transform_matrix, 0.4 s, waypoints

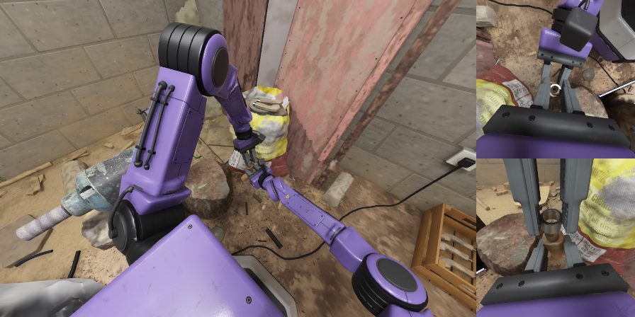R 478 337 375, 28 85 -45, 96 -19 22, 33. L 467 329 447, -3 -35 -94, -98 19 -4, 24. Camera 106 55 981, 47 46 -75, 70 -72 0
right matrix: -0.101 0.956 0.276 0.478 0.488 -0.194 0.851 0.337 0.867 0.221 -0.447 0.375; gripper: 0.033
left matrix: -0.189 -0.982 -0.026 0.467 -0.917 0.186 -0.352 0.329 0.350 -0.042 -0.936 0.447; gripper: 0.024

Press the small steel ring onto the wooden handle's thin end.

right matrix: -0.103 0.955 0.278 0.478 0.487 -0.195 0.851 0.337 0.867 0.223 -0.445 0.376; gripper: 0.023
left matrix: -0.190 -0.981 -0.025 0.467 -0.917 0.186 -0.352 0.328 0.350 -0.044 -0.936 0.444; gripper: 0.000
